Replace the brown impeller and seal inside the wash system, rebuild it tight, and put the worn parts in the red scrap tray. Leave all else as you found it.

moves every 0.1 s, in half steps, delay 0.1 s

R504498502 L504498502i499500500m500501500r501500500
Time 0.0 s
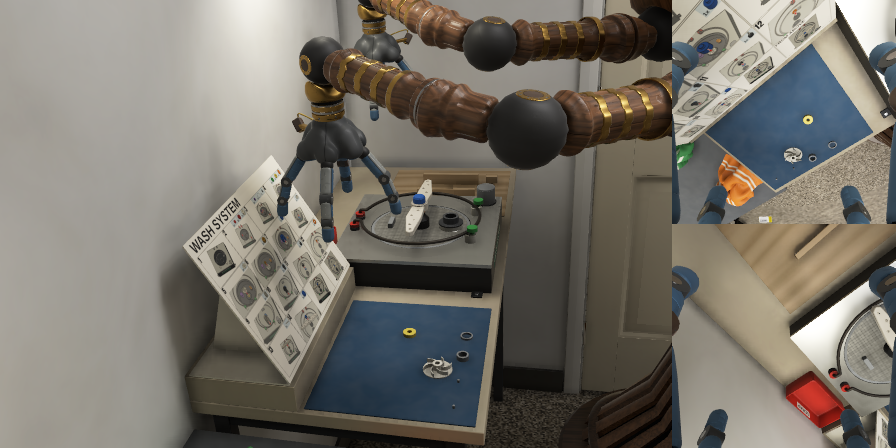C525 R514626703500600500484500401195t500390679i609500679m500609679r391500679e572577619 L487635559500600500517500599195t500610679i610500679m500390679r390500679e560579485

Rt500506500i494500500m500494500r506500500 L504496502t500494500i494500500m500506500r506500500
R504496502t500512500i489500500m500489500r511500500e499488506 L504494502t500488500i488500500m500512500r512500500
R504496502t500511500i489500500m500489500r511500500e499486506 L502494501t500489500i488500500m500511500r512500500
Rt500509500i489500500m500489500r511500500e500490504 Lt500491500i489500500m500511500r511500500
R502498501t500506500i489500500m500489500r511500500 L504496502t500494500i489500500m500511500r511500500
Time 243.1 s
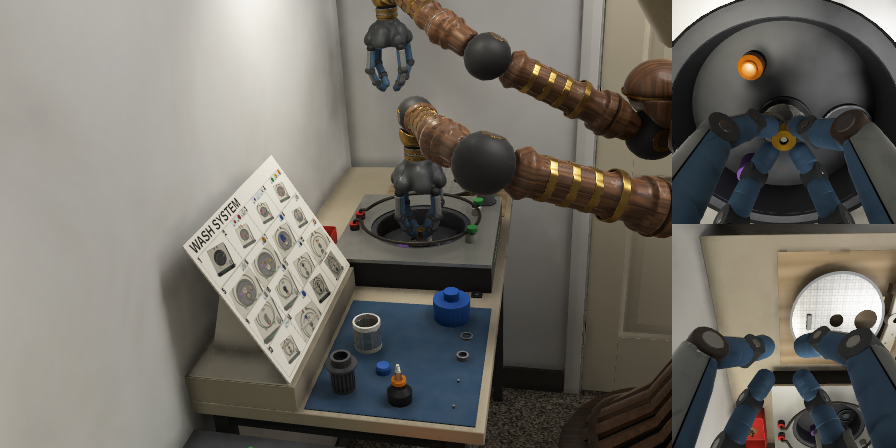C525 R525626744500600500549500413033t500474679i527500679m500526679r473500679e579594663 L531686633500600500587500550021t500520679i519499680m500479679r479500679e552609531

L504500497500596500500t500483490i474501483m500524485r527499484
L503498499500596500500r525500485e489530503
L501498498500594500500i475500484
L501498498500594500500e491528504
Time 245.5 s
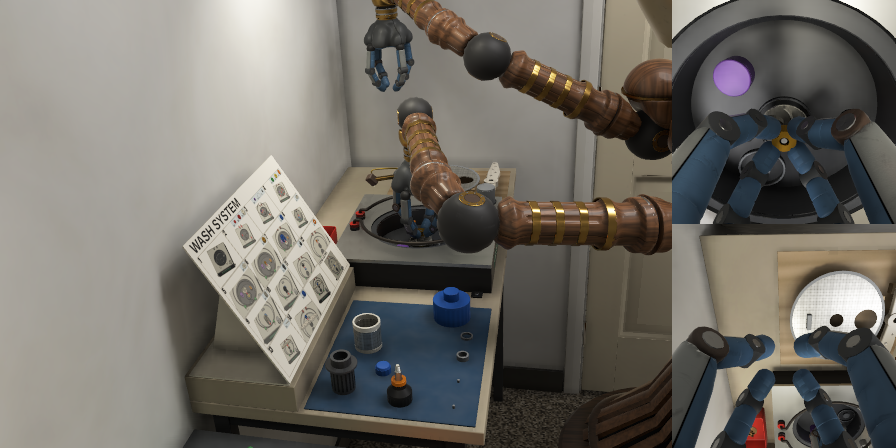C525 R525625744500600500549500413033t500474679i527500679m500526679r473500679e579594663 L531687633500600500420500560017t500518678i518500678m500481677r481500678e546635532

L503498499500580500500
L503498499500542500500
L503498499500512500500
hold
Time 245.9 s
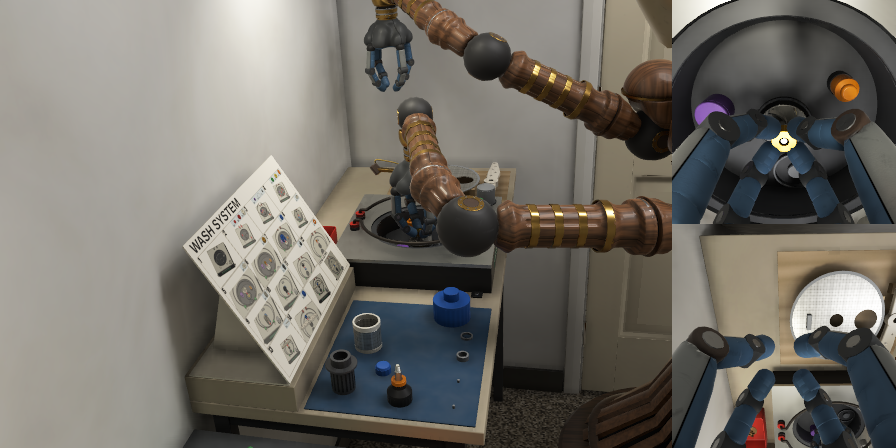C525 R525625744500600500549500413033t500474679i527500679m500526679r473500679e579594663 L531687633500600500472500596017t500518678i518500678m500481678r481500678e545638532

hold
L503498499500498500500t500490494i484499491m499514492r515501492
L503498499500496500500t500498499i497500499m500503499r503500499
L503498499500492500500t500501500i501500500m500499500r499500500
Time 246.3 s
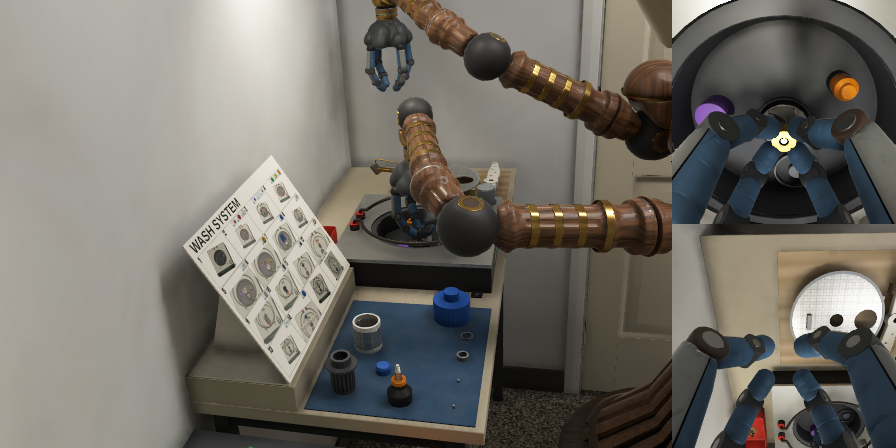C525 R525625744500600500549500413033t500474679i527500679m500526679r473500679e579594663 L531687633500600500472500596018t500518678i518500679m501481678r481499678e545638532

L503498499500490500500t500502500i501500500m500499500r498500500
L501498498500484500500i501500499m499498499r498501499e501494498
L502498496500474500500t500502499i502500499m499498499r498501499e502486496
L504498497500446500500t500506500i507499499m499494500r494500500e506462494
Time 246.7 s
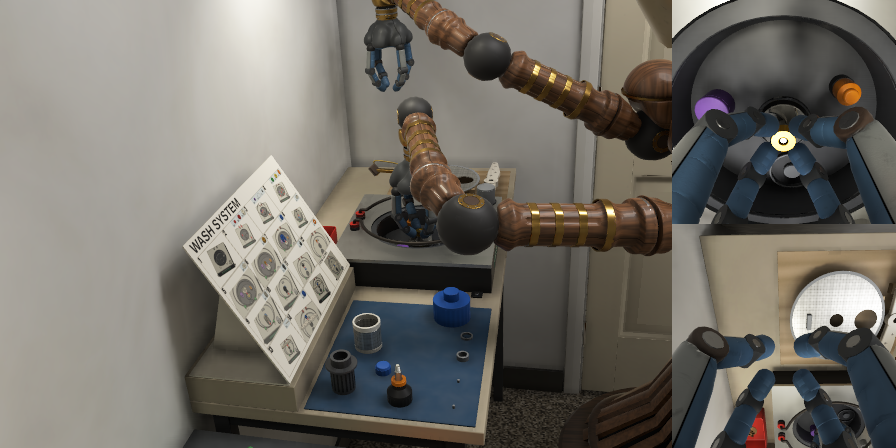C525 R525626744500600500549500413033t500474679i527500679m500526679r473500679e579594663 L531687633500600499462501592023t500521678i521500679m501478678r479500678e546637532

L503498499502418501500t500506501r494500501e506458492
L501498498502406501500m500496501
L501498498500404500500i502500501m500498501e503488499
L501498498500404500500t500501500
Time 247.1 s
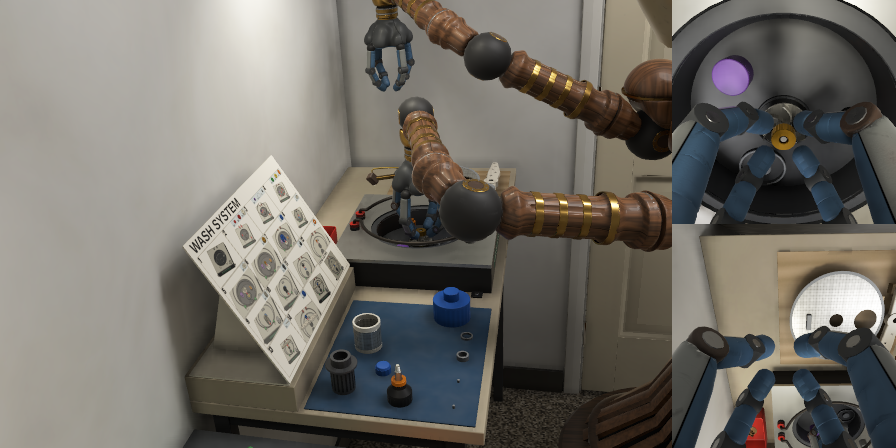C525 R525625744500600500549500413033t500474679i527500679m500526679r473500679e579594663 L532687633500600500416500554034t500527679i527500678m500473678r473500679e547630531

L501498498500404500500e503486499
L501500498500406500500
L501498498500406500500e504484502
L503498499500404500500
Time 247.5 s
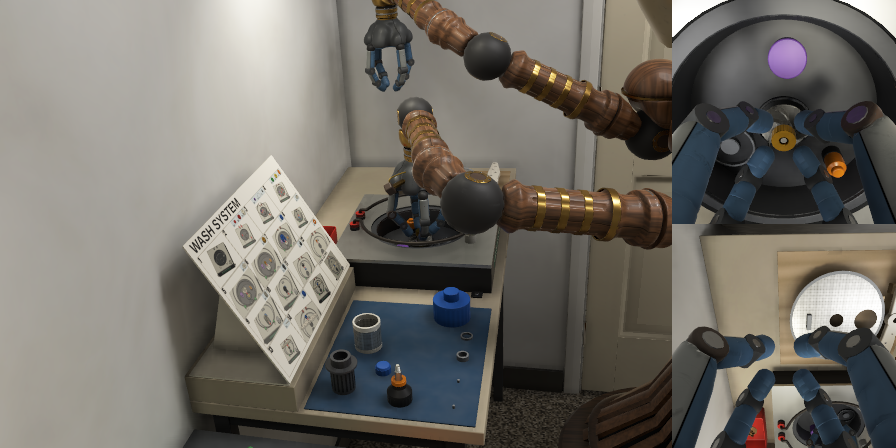C525 R525625744500600500549500413033t500474679i527500679m500526679r473500679e579594663 L531687633500600500401500484035t500527679i528500679m500473679r473500679e547626531

L501496498502404501500e504480500
L503498499502406501500
L502498496500408500500e499502502
L501500498500412500500
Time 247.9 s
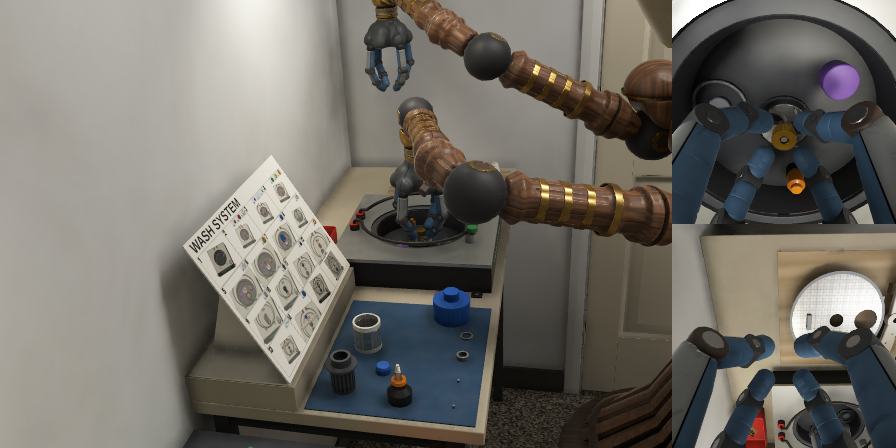C525 R525625744500600500549500413033t500474679i527500679m500526679r473500679e579594663 L532687633500600500438500422035t500527679i528500679m500473679r473500679e549621530

L501498498500412500500e502492505
L503498499500408500500
L503498499500404500500e505482503
L503498499500404500500
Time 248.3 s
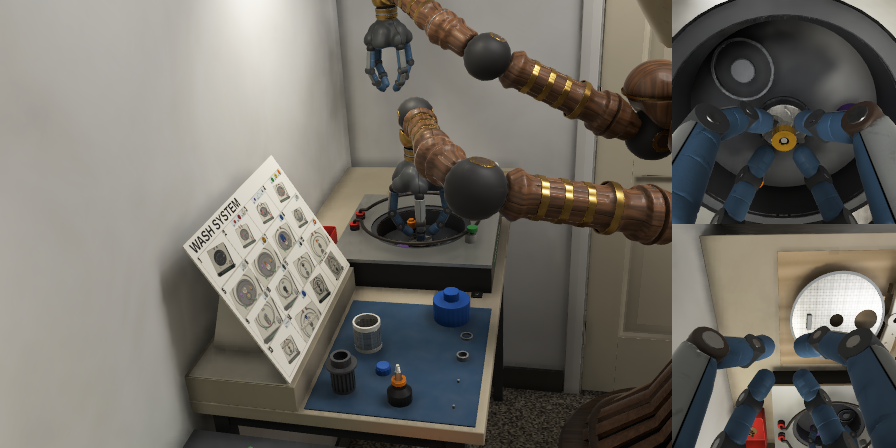C525 R525626744500600500549500413033t500474679i527500679m500526679r473500679e579594663 L532687633500600499503499400035t500527679i528500679m500473679r473500679e549619531

L501496498502406501500e506478501
L501498498502406501500
L501498498500404500500e507478504
L502500496501404498500e509476505
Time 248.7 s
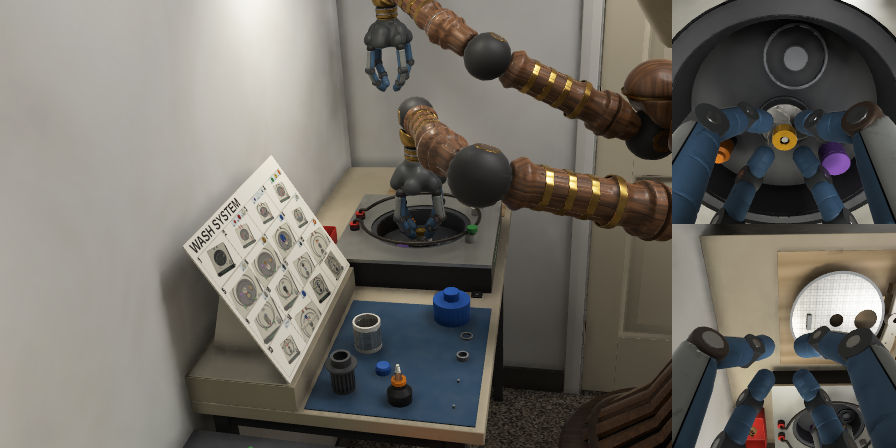C525 R525625744500600500549500413033t500474679i527500679m500526679r473500679e579594663 L531687633499600500562500421035t500527679i528500679m500473679r473500679e551614531

L503496499502406501500
L504498497502406501500e509476505
L501498498500406500500
L501498498500404500500e510474507
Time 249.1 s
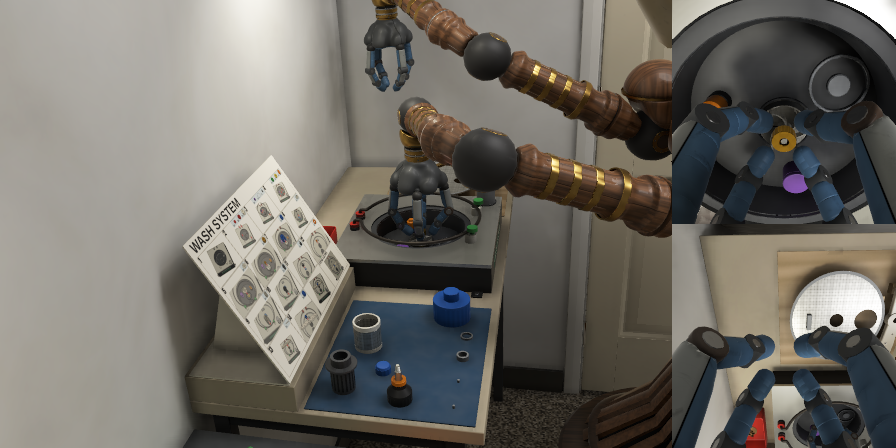C525 R525625744500600500549500413033t500474679i527500679m500526679r473500679e579594663 L532687633500600499600500492035t500527679i528500679m500473679r473500679e553607532

L501498498502402501500
L503498499502400501500e514470508
L502498496500400500500
L503496499500420500500e512476511
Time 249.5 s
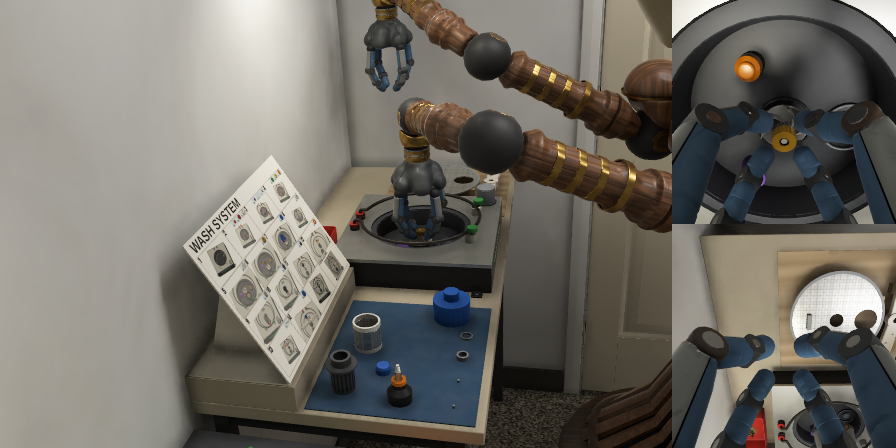C525 R525626744500600500549500413033t500474679i527500679m500526679r473500679e579594663 L531687633500600500578500563035t500527679i528500679m500473679r473500679e556600533

L503498499502460501500
hold
hold
hold
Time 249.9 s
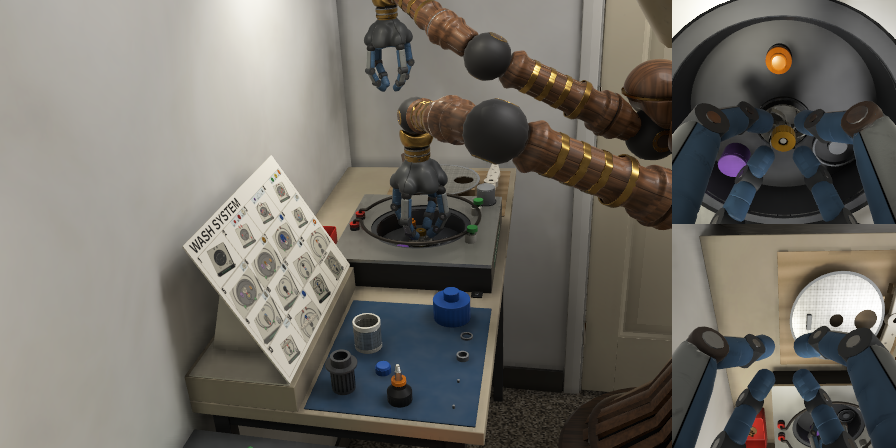C525 R525625744500600500549500413033t500474679i527500679m500526679r473500679e579594663 L532687633500600500558500582035t500527679i528500679m500473679r473500679e558596534

L501498498500504500500t500495500i495500500m500505500r505500500e491516500
L501498498500506500500e488526498
L501498498500506500500t500495500i494500500m500505500e486528497
L504500497500508500500t500495500i494500500m500505500r505500500e486530497
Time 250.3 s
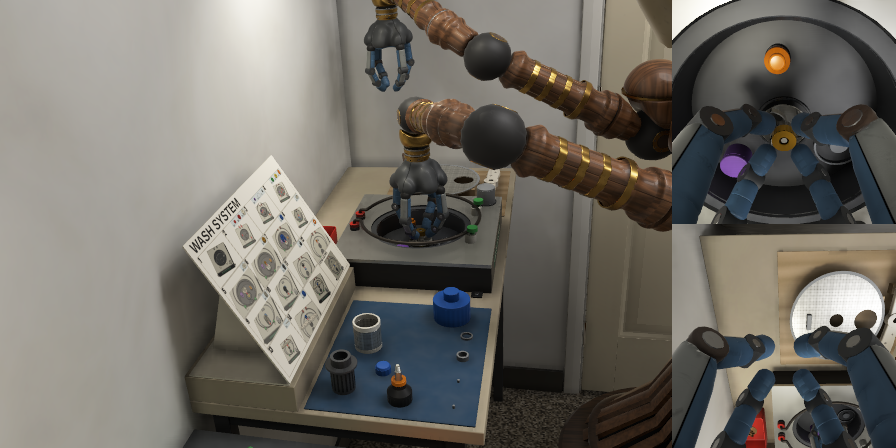C525 R525626744500600500549500413033t500474679i527500679m500526679r473500679e579594663 L531687633500600500560500580027t500523679i524500679m500476679r477500679e557598534

L503498499500516500500t500495500i494500500m500505500r505500500e482538495
L501500498500528500500t500495500i494500500m500505500r505500500e478550495
L501500498500554500500t500497498i494501497m500505497r505500497
L502500496500582500500t500491494i485501491m501515491r515500491
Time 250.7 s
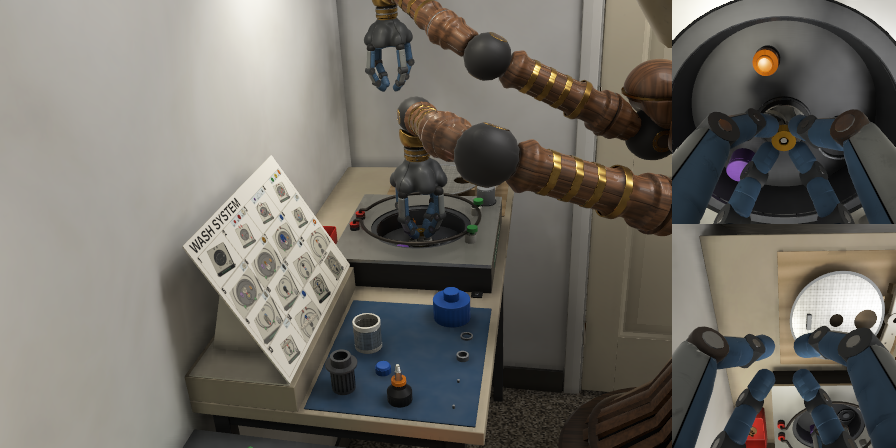C525 R525625744500600500549500413033t500474679i527500679m500526679r473500679e579594663 L531687633500600500570500572021t500520680i520499680m500479680r479500680e554605532

L502500496500594500500t500484490i476501484m501524485r524500485e487536500
L501498498500596500500t500482489i473500483m501526484r526500484
L503498499500594500500m499525485e489532503
L503496499500594500500t500483490m499524485r524501485
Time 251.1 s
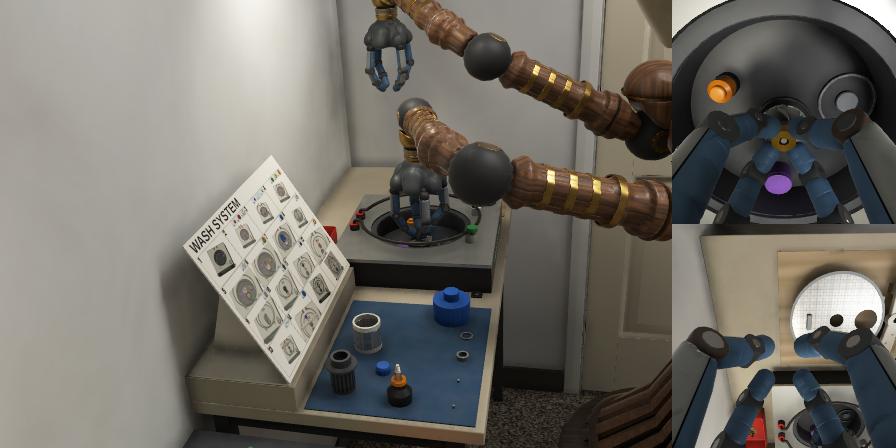C525 R525626744500600500549500413033t500474679i527500679m500526679r473500679e579594663 L531687633500600500599500513018t500519678i519501679m501481678r481499678e551613530

L503496499500596500500e490528506
L501496498499596502500
L503496499499596502500e492526507
L503496499500596500500
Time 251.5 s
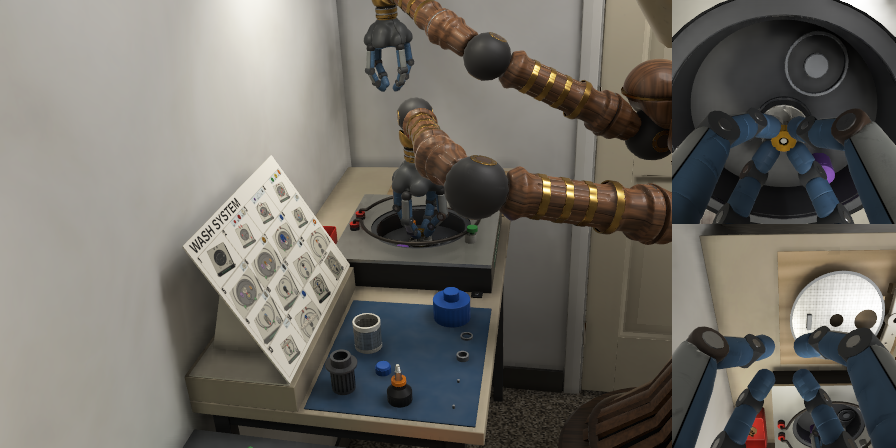C525 R525625744500600500549500413033t500474679i527500679m500526679r473500679e579594663 L531687633500600500582500443018t500518678i519501679m501481678r481499678e549618530

L503496499500594500500e494524503
L501496498500592500500e499502506
L503496499499588502500
L503496499499588502500e496516503
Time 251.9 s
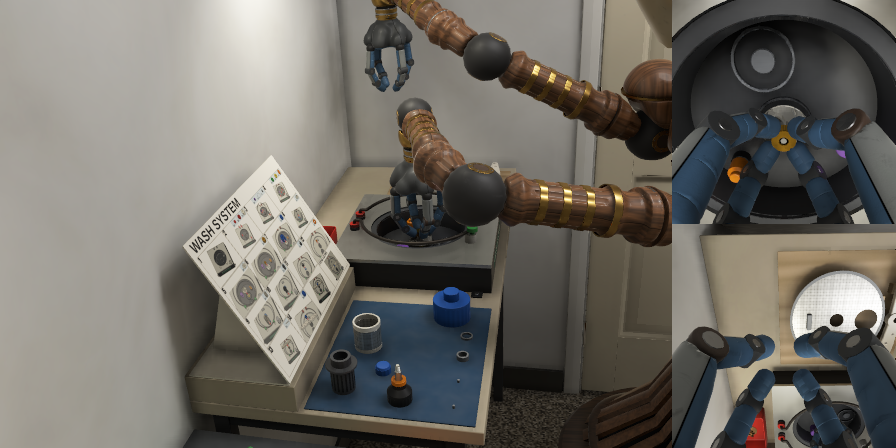C525 R525625744500600500549500413033t500474679i527500679m500526679r473500679e579594663 L531687633500600500516500401018t500518678i519501679m501481678r481499678e548622530

L501496498500592500500
L503496499500596500500i474498483m498524485r524502485e495520504
L503496499500596500500
L503496499500596500500e495520504
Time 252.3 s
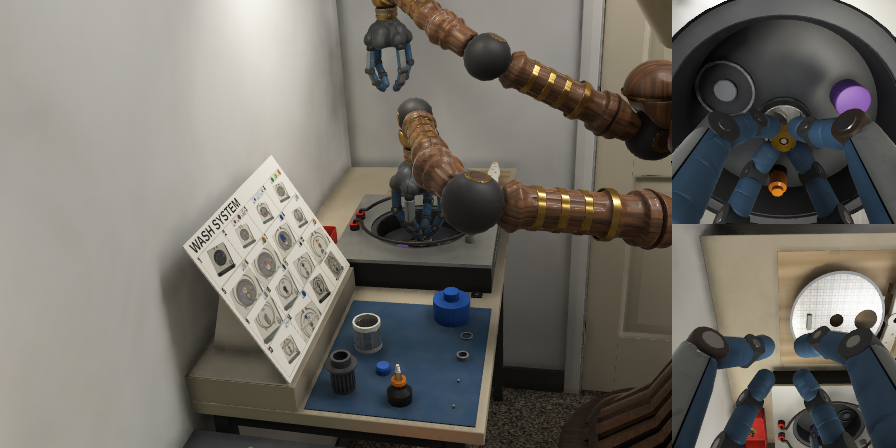C525 R525626744500600500549500413033t500474679i527500679m500526679r473500679e579594663 L531687633500600500448500415018t500518678i519500679m501481678r481500678e548625530

L503496499500594500500
L503496499500594500500e496520503
L503496499500596500500
L503496499502596501500e497516501
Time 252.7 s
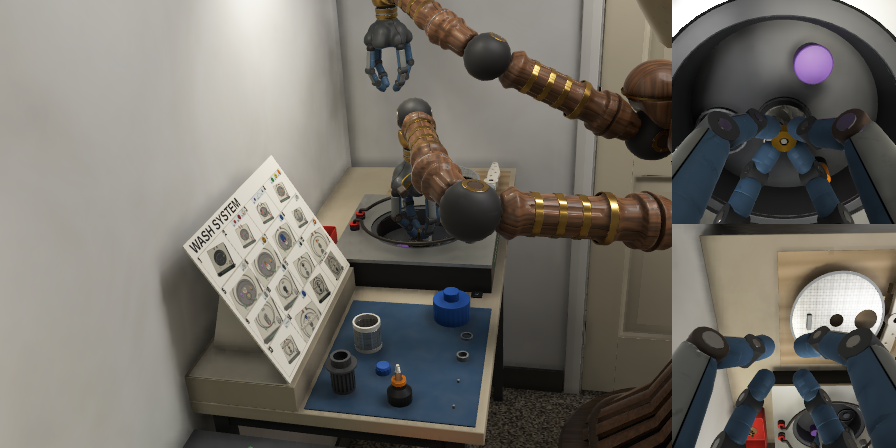C525 R525626744500600500549500413033t500474679i527500679m500526679r473500679e579594663 L531687633501600500404500471018t500518678i519500679m500481678r481500678e547629531

L503496499502596501500
L503496499499596502500e498512504
L503496499500594500500
L503496499500594500500e497518505
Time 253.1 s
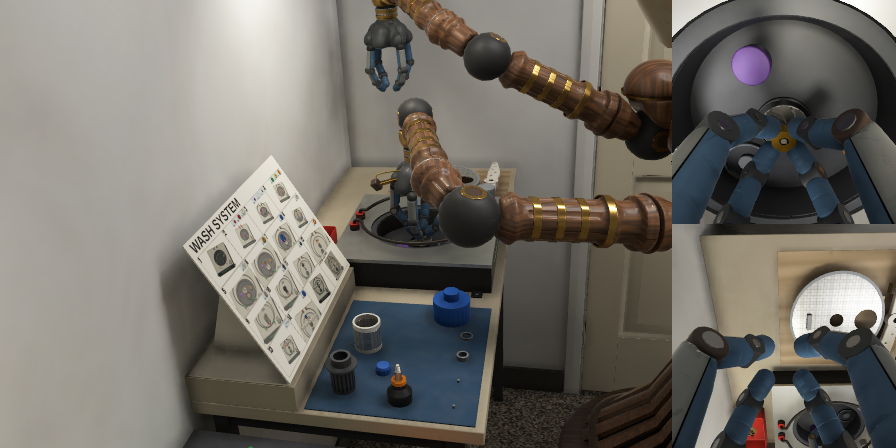C525 R525625744500600500549500413033t500474679i527500679m500526679r473500679e579594663 L531687633500600500410500543018t500518678i519500679m500481678r481500678e546633531

L503496499500596500500
L503494499500596500500e499510502
L503494499500584500500
L503496499500546500500
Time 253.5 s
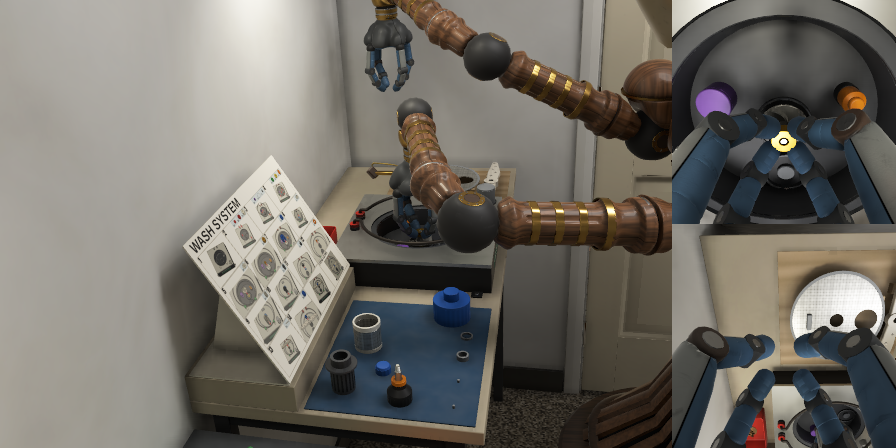C525 R525626744500600500549500413033t500474679i527500679m500526679r473500679e579594663 L531687633500600500461500592018t500518678i519500679m500481678r481500678e546635532

hold
L503494499502502501500t500484491i475498485m498523486r523502486
Lt500489494i482498490m498516491r517502491
hold
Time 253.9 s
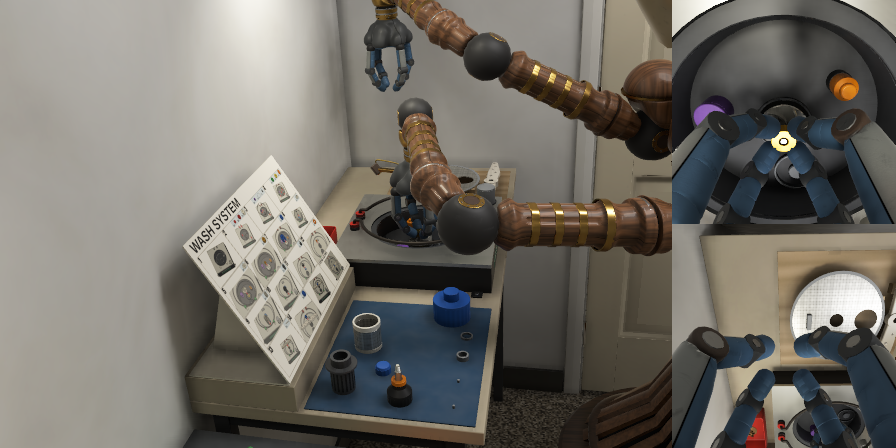C525 R525625744500600500549500413033t500474679i527500679m500526679r473500679e579594663 L531687633500600500473500596018t500518678i519500679m500481678r481500678e546636532

L501496498500498500500t500492496i488498493m499511494r511502494
L501496498500496500500t500498499i497500499m500503499r503500499
L503496499500494500500t500501500i501500500m500499500r500500499
L503496499500494500500t500501500i501500500r499500500
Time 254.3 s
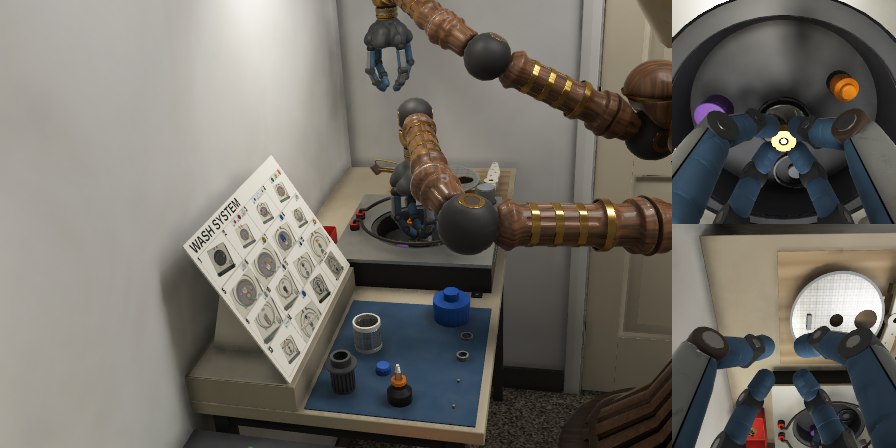C525 R525625744500600500549500413033t500474679i527500679m500526679r473500679e579594663 L531687633500600500472500596019t500519678i519500679m500480679r480500679e546636532

L501498498500490500500t500502499i501500499m499499499r498501499
L502498496500482500500t500502499i501500499m500498499
L502498496500468500500t500506500i507500500m500494500r494500500e501494498
L503498499500440500500i506500500
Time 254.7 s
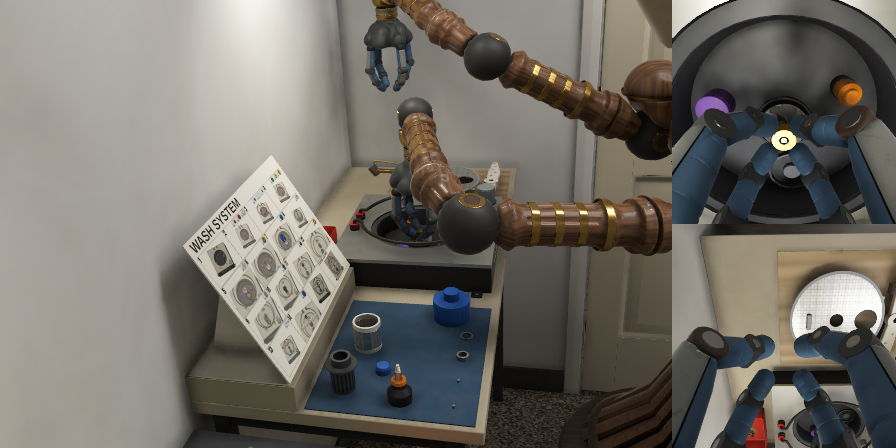C525 R525626744500600500549500413033t500474679i527500679m500526679r473500679e579594663 L531687633500600500460500592025t500522678i522500679m500478678r478500678e546636532

L503498499500418500500t500504501i505500500r495500501e501492503
L501500498500410500500
L501498498500408500500t500501500e501490503
L501498498500406500500t500501500
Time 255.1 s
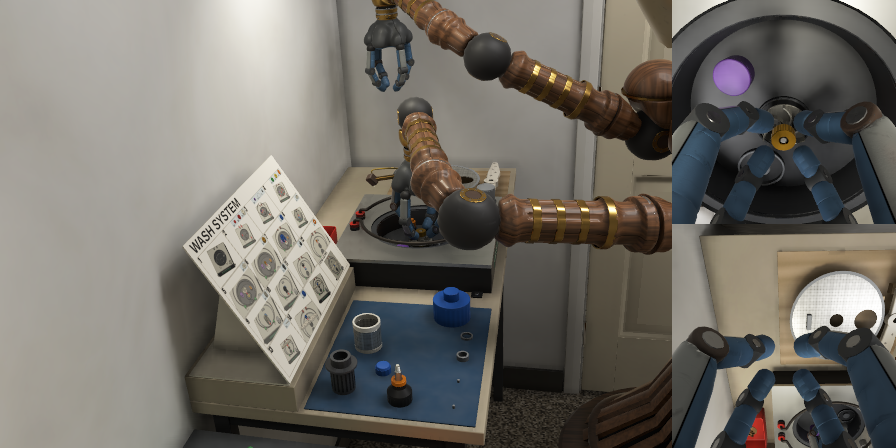C525 R525625744500600500549500413033t500474679i527500679m500526679r473500679e579594663 L531687633500600500415500552035t500527679i527500679m500473679r473500679e546634532

L502498496500406500500e502488501
L504500497500408500500
L503498499500408500500e502488501
L501498498500408500500
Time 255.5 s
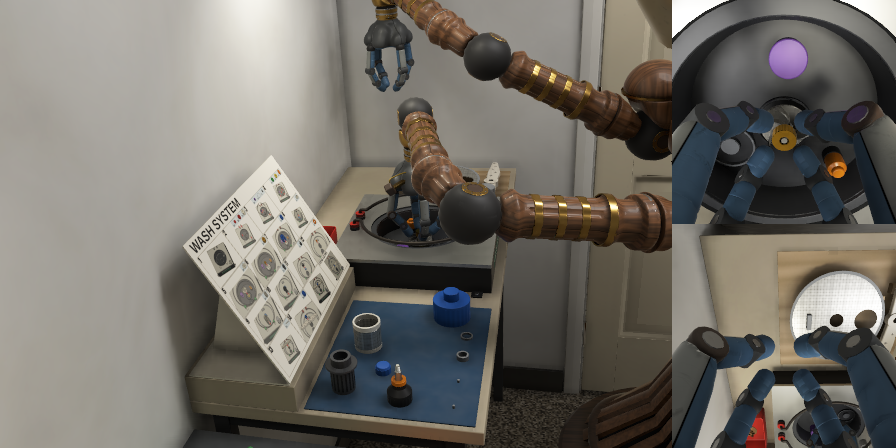C525 R525626744500600500549500413033t500474679i527500679m500526679r473500679e579594663 L532687633500600500401500483035t500528679i528500679m500473679r473500679e546631531

L501498498500408500500e503486499
L501500498500408500500
L501498498500408500500e503488499
L503498499500408500500
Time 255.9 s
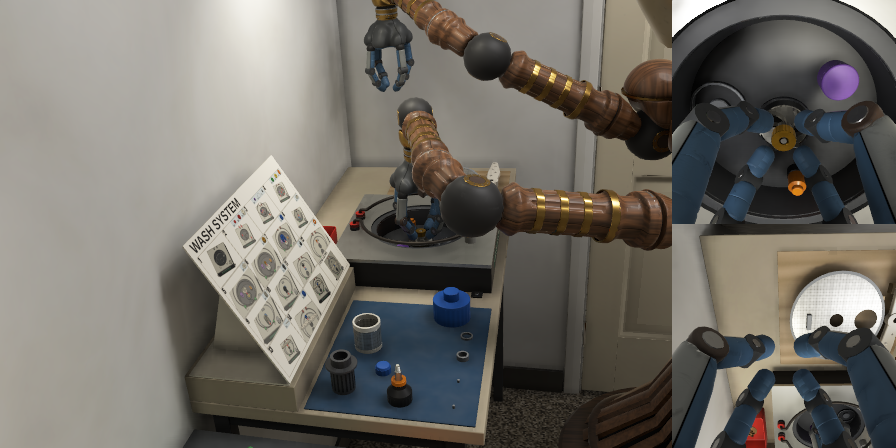C525 R525626744500600500549500413033t500474679i527500679m500526679r473500679e579594663 L531687633500600500430500429035t500528679i528500679m500473679r473500679e547627531

L503498499500408500500e504484502
L501498498500406500500
L501498498500404500500e504482500
L503500499500404500500
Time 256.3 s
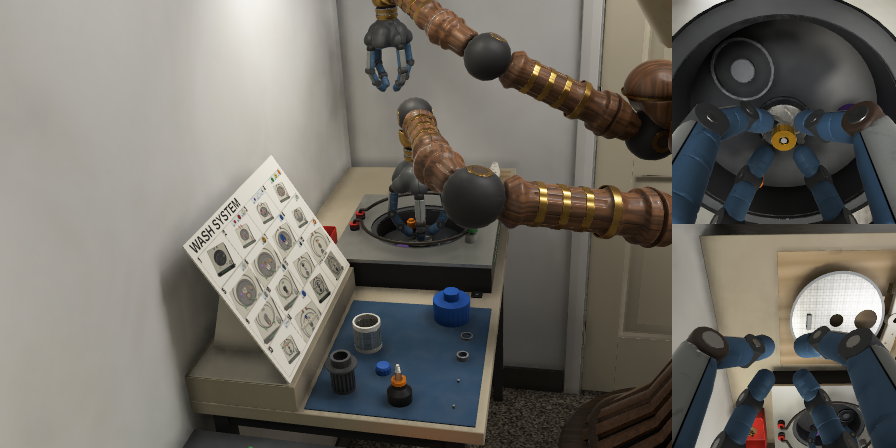C525 R525625744500600500549500413033t500474679i527500679m500526679r473500679e579594663 L531687633500600500494500400035t500528679i528500679m500473679r473500679e548623531

L501498498502404501500e504482500
L502498496502404501500
L502498496500404500500e505480503
L503498499500404500500
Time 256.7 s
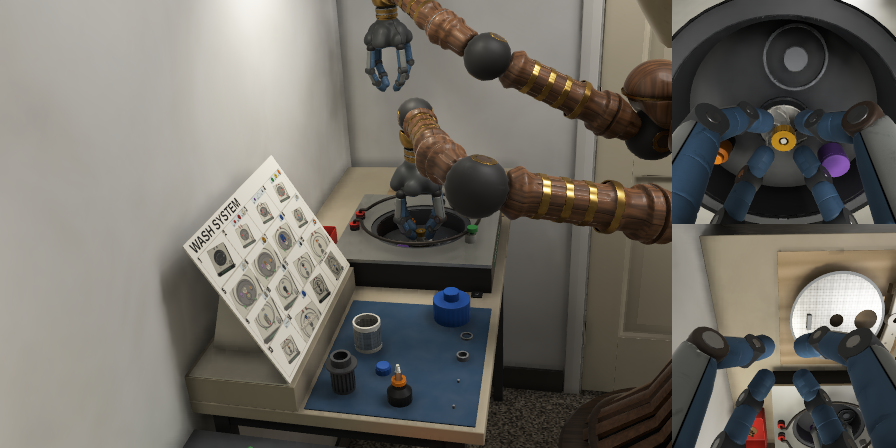C525 R525625744500600500549500413033t500474679i527500679m500526679r473500679e579594663 L531687633500600500570500428035t500528679i528500679m500473679r473500679e549618530

L503498499500404500500e507478504
L501498498502404501500
L501498498502404501500e507478504
L503498499501404498500
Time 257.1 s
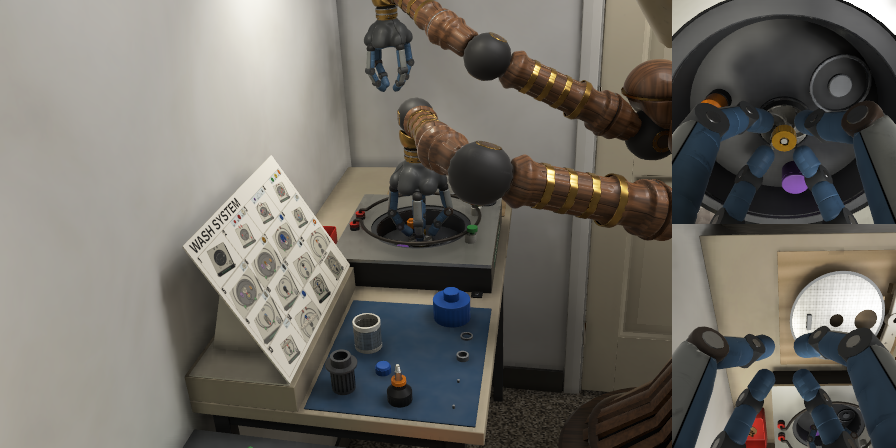C525 R525626744500600500549500413033t500474679i527500679m500526679r473500679e579594663 L531687633500600499599500485035t500528679i528500679m500473679r473500679e551612531

L503498499500404500500e510474507
L501500498502404501500
L502498496502404501500e511474506
L502498496500404500500
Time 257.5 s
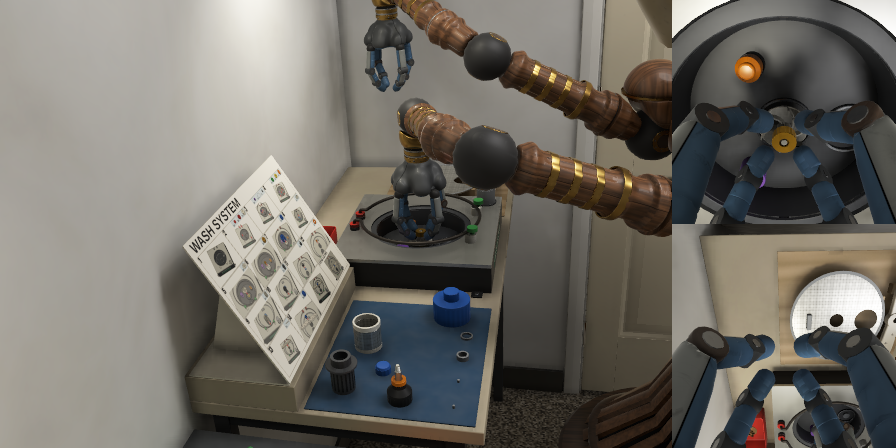C525 R525626744500600500549500413033t500474679i527500679m500526679r473500679e579594663 L531688633500600500578500563035t500528679i528500679m500473679r473500679e554606532

L503498499500404500500e512472511
L501498498500432500500
L501496498502472501500
hold
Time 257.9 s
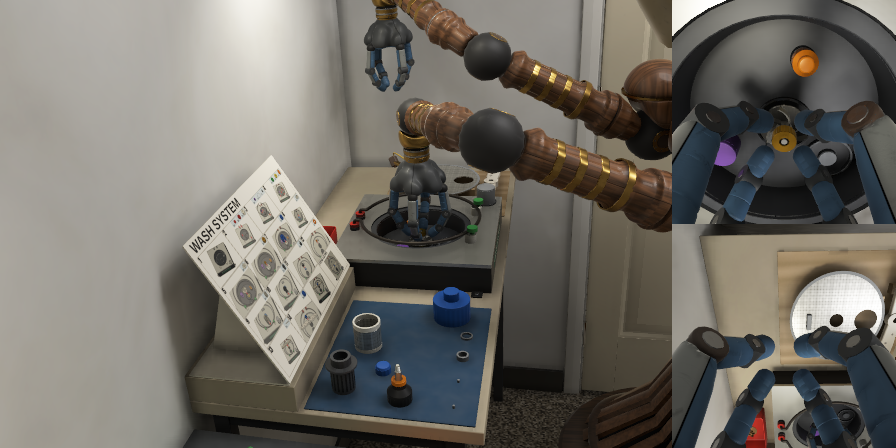C525 R525625744500600500549500413033t500474679i527500679m500526679r473500679e579594663 L531687633500600499532501595035t500528679i528500679m500473679r473500679e556599533

hold
L503500499500504500500t500499500i499500500m500501500r501500500
L503500499500506500500t500495500i495500500m500505500r505500500e488524501
L503498499500508500500e484534496
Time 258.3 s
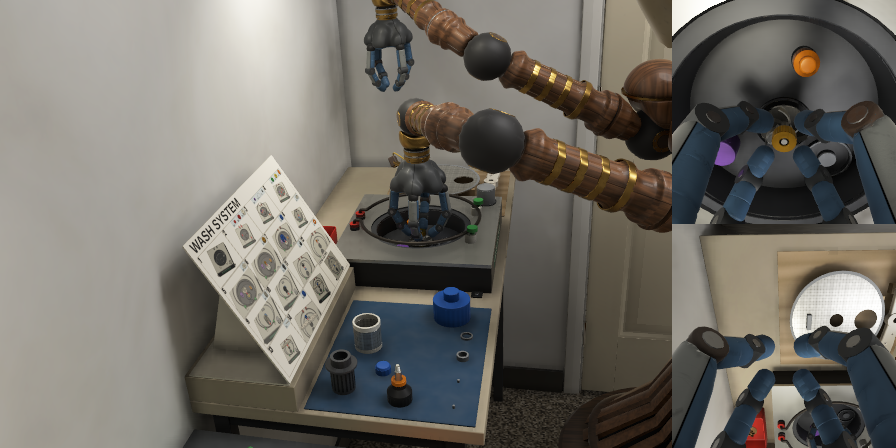C525 R525625744500600500549500413033t500474679i527500679m500526679r473500679e579594663 L531687633500600500530500595035t500528679i527500679m500473679r473500679e556599533

L502498496500508500500t500495500i495500500m500505500r505500500e486532497
L501498498500516500500t500495500i495500500m500505500r505500500e483540498
L503500499500528500500t500495500i495500500m500505500r505500500e480550496
L503500499500556500500t500495500i495500500m500505500r506500500
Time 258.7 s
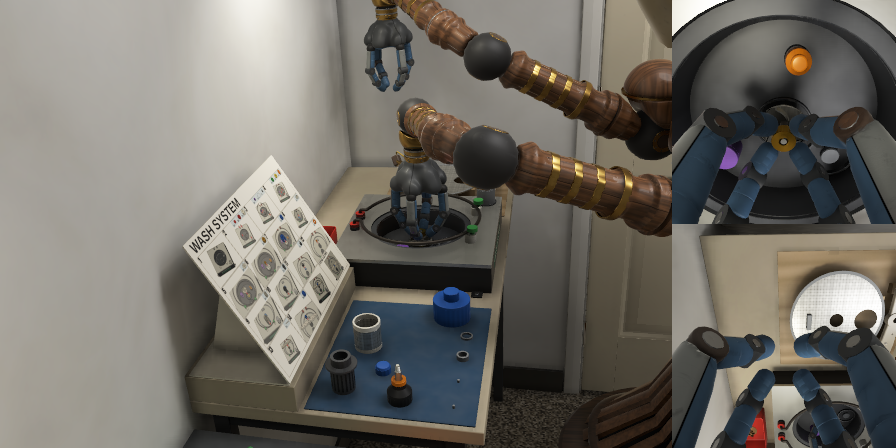C525 R525625744500600500549500413033t500474679i527500679m500526679r473500679e579594663 L531687633500600500541500591022t500520679i521500679m500479679r479500679e554606532

L501500498500582500500t500498499i496500498m500504498r504500498
L501500498500594500500t500492495i486500492m500514492r514500492e488534501
L501502498500596500500t500485490i477500485m500523485r523500485
L503500499500596500500t500482489i474500484m500526484r526499483e491530504
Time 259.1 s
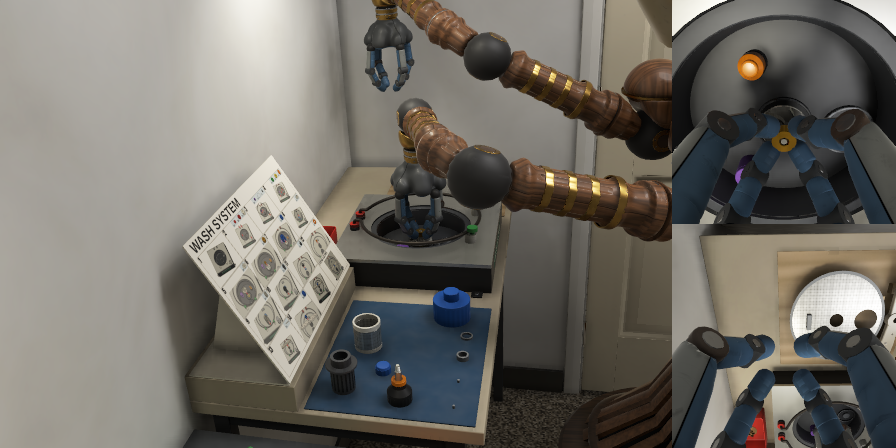C525 R525625744500600500549500413033t500474679i527500679m500526679r473500679e579594663 L531687633500600500581500559019t500519679i519500679m500481679r481501679e551614530

L503498499499596502500i475500485
L503498499499596502500i476500485m500524485e492528507
L503498499500596500500
L503498499500594500500e494524503
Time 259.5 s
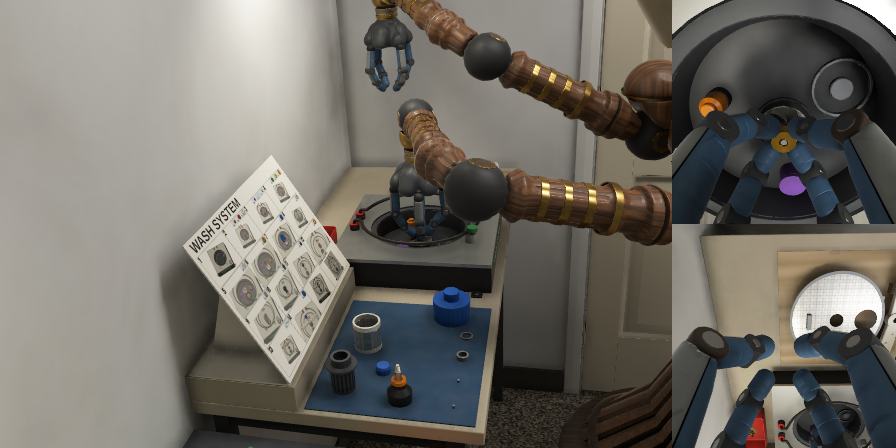C525 R525625744500600500549500413033t500474679i527500679m500526679r473500679e579594663 L531688633500600500599500489017t500518678i518500678m500481678r482500678e549620530

L503498499500592500500e498506504
L503498499500590500500e499502506
L503498499500592500500
L503498499500594500500e494524508
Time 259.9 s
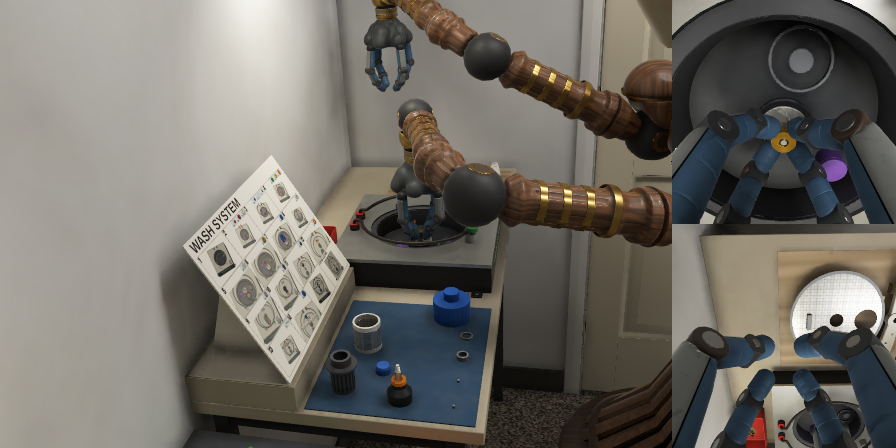C525 R525625744500600500549500413033t500474679i527500679m500526679r473500679e579594663 L531688633500600500561500421017t500518678i518501678m501481678r482500678e548622530

L503498499500596500500
L503498499500596500500e494522506
L503498499500596500500
L503498499500596500500e495520509
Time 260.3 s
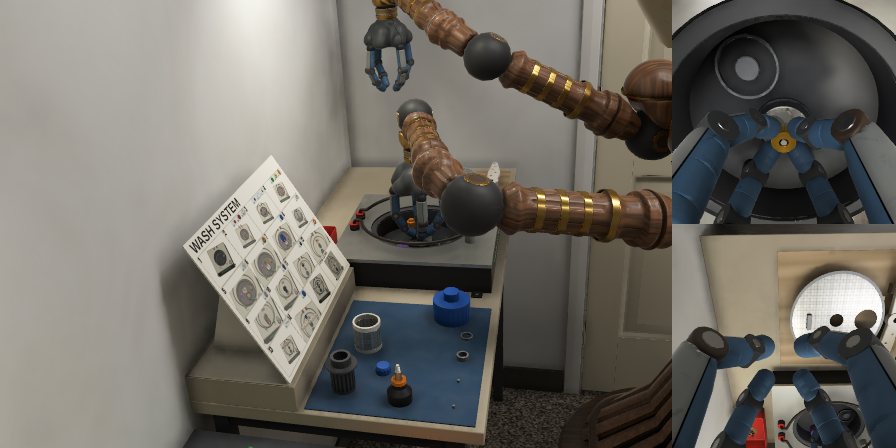C525 R525625744500600500549500413033t500474679i527500679m500526679r473500679e579594663 L531688633500600500493500400017t500518678i518500678m500481678r482500678e547627530

L503498499500596500500
L503498499500598500500e496520507
L503498499500598500500
L503498499502596501500e497514505
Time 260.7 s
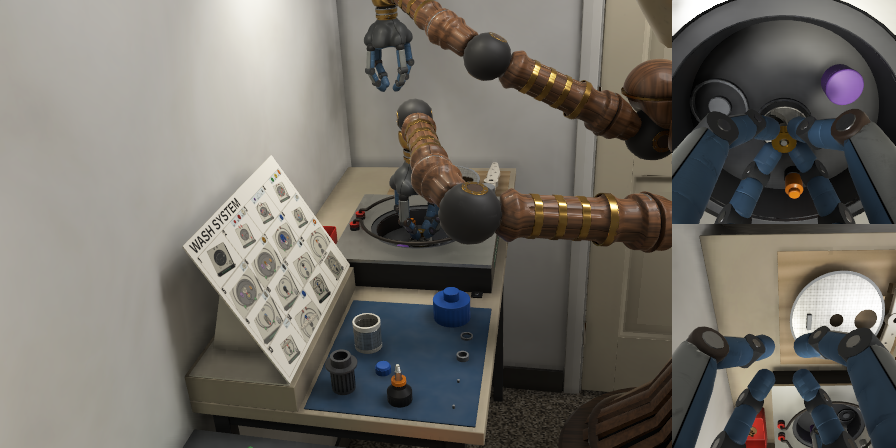C525 R525625744500600500549500413033t500474679i527500679m500526679r473500679e579594663 L531688633501600500427500431017t500518678i518498678m498481678r481502678e546631531

L503498499502580501500i477504485m505525485r525496484
L502498501499562502500
L504498502499552502500i478509486m510525485r526491484
L503498499500550500500i476511485m511524485r524488485e499506502
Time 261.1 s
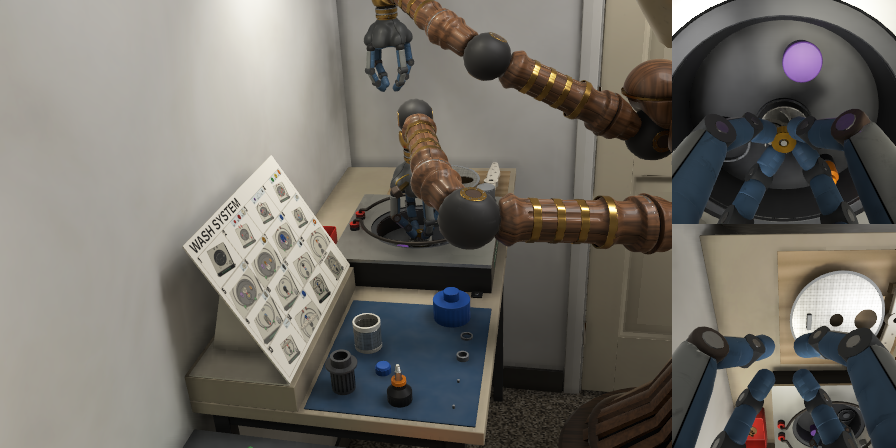C525 R525625743500600500549500413033t500474679i527500679m500526679r473500679e579594663 L531688633500600500403500476017t500518678i518495678m494481678r482506678e546633531

L503498499500550500500i476513485m512524485r523486486
L503498499500548500500i476514485m514524485r523484486
L504498497500538500500
L504498497500526500500i476515485m515524485r522482486
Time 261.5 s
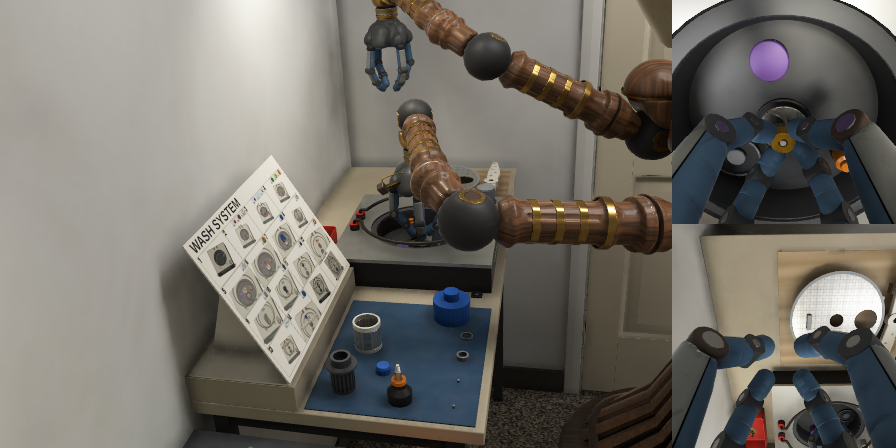C525 R525625744500600500549500413033t500474679i527500679m500526679r473500679e579594663 L531688633500600500401500512016t500518678i518495678m494482678r483507677e546635532

L504498497500518500500t499484490i476516484m516524484r522482485
L504498497500518500500t499483490i476517484
L504498497500518500500t499483490i476517484m516524484r523484485e500500500
L503498499500518500500
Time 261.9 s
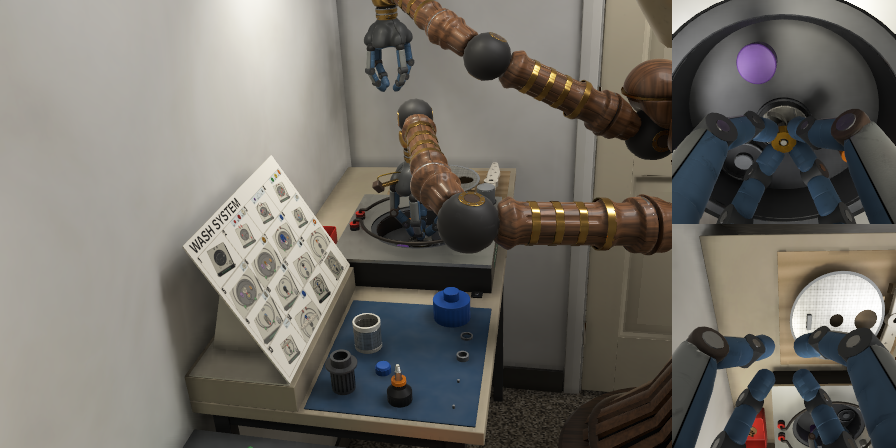C525 R525625744500600500549500413033t500474679i527500679m500526679r473500679e579594663 L531688633500600500404500529016t500518678i518497678m496482678r482503678e546636532

L501498498500498500500
Lt499483490i476515484m515523485r523485485
Lt499483490
Lt499483490
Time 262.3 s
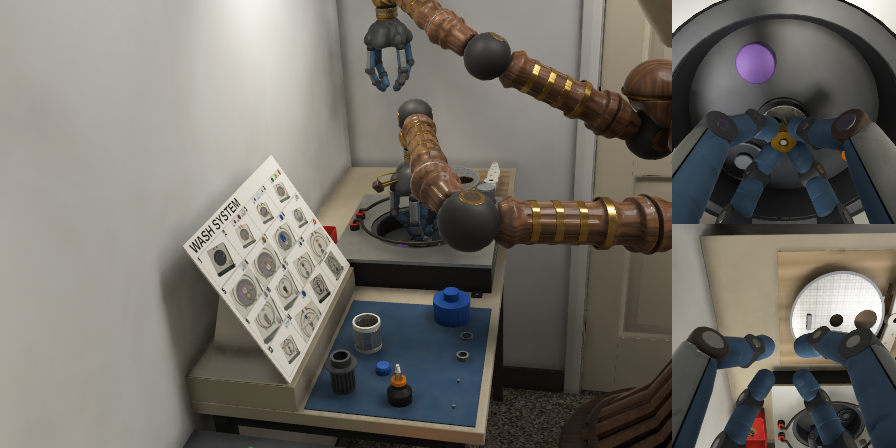C525 R525625744500600500549500413033t500474679i527500679m500526679r473500679e579594663 L531688633500600500404500529017t500518678i519499678m498482678r482500678e546635532

Lt499483490
Lt499487493i480505489m505519489r517496490
Lt500495498i493503497m503506497r506497497
Lt500501500i501500500m500499500r499500500
Lt500501500
Lt500502499i502501499m501499499r499499499
